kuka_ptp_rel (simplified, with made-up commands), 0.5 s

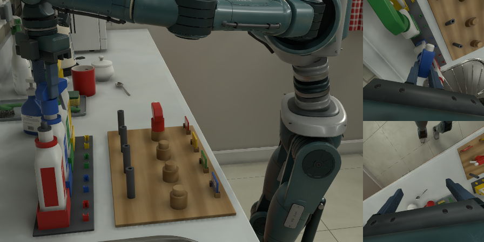R joints 121 50 -95 115 -64 98 -114, 371 -190 317, 0 0 -100, 0 100 0, 110. L joints 100 47 -93 51 -88 98 -112, 573 443 240, 1 0 -100, -90 43 -1, 23. Torso joints 492. Base. Camera 166 1354 569, 13 -91 -38, -99 -14 0

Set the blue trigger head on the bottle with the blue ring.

R: PTP_REL {A1 -0.03, A2 0.03, A3 -0.02, A4 0.05, A5 -0.04, A6 -0.04, A7 0.00}
L: PTP_REL {A1 0.17, A2 0.18, A3 -0.47, A4 0.59, A5 0.23, A6 -0.32, A7 -45.58}
L: GRIP(0.0)
